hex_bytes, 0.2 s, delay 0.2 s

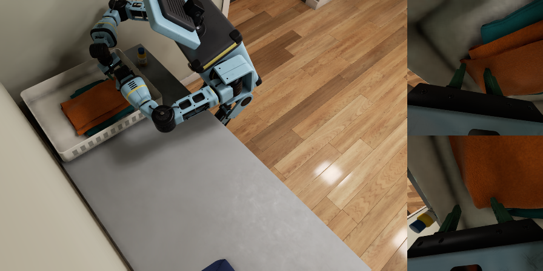R -388 1291 1192, 23 95 20, -73 30 -62, 66. L -294 1295 1065, 4 96 27, -100 5 -4, 40. Base. Camera 1367, 5 84 53, 100 -6 0

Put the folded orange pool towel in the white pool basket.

80A7FB7CB8008008006588257E77FC7DC8649DBA24800800800
